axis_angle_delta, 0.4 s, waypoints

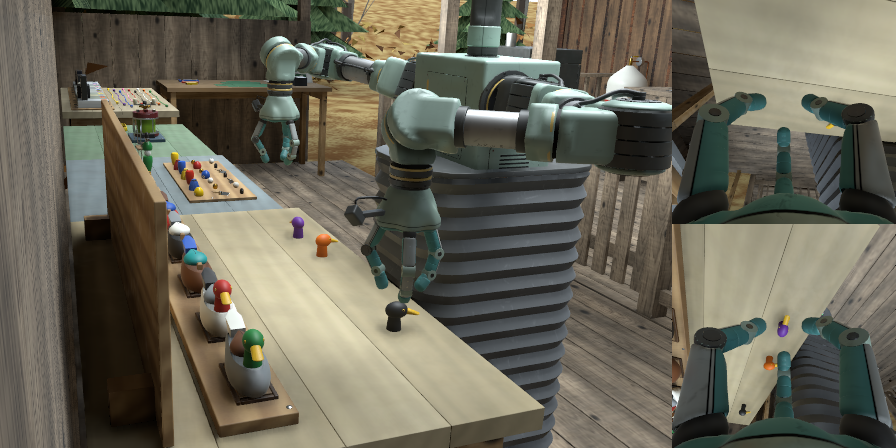R 340 -361 183, 0 0 -100, -99 13 0, 47, tips 0 -31 147, 27 16 147, -27 16 147. L 381 397 140, 0 0 -100, 62 -78 0, 47, tips 0 31 146, 27 -16 146, -27 -16 146. Base. Camera 829 1241 507, -36 -89 -28, -93 36 4

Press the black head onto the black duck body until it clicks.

right position: 0.0 0.0 0.0; gripper: 4.7; thumb: 0.0 0.0 0.0; index: 0.0 0.0 0.1; middle: 0.1 0.0 0.0
left position: -6.0 4.1 -0.5; rotation: 0.00 0.01 1.00 15.3; gripper: 4.7; thumb: 0.0 -0.1 0.0; index: 0.0 0.0 0.0; middle: 0.0 0.0 0.0
base: 0.0 0.0 0.0
